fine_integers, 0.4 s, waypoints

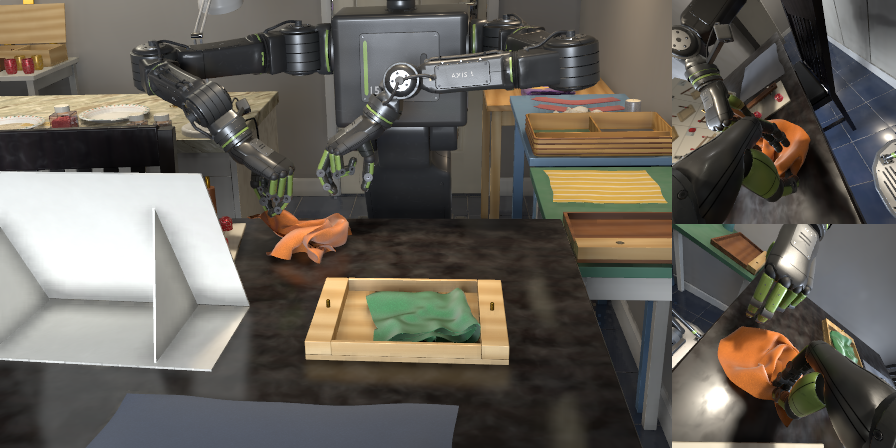R 447 -203 981, 0 1 -100, 16 99 1, 0, tips 17 33 123, 22 45 124, 5 40 122, -10 43 56, -22 42 51. L 353 -82 997, 1 0 -100, -19 98 0, 44, tips 15 -17 124, 23 -76 125, 6 -76 125, -10 -40 66, -21 -39 60. Base. Camera 1834 127 1482, -92 -15 -35, -14 99 -4
44707,-20278,98082,2452,31292,97,0,1652,3315,12282,2224,4516,12393,532,4042,12200,-1005,4271,5602,-2172,4171,5109,35280,-8202,99687,-2994,31197,25,4365,1478,-1748,12412,2349,-7624,12515,605,-7602,12543,-988,-4005,6580,-2136,-3935,5981,0,0,0

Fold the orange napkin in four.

44699,-20299,98086,2444,31291,98,9,1932,6198,10990,1814,3115,11658,405,3106,11540,-1053,4228,5640,-2126,4149,5134,35339,-9174,99047,-5636,30848,69,4418,1496,-1683,12406,2346,-7630,12512,602,-7608,12540,-992,-3999,6572,-2115,-3936,5994,10,5,-2
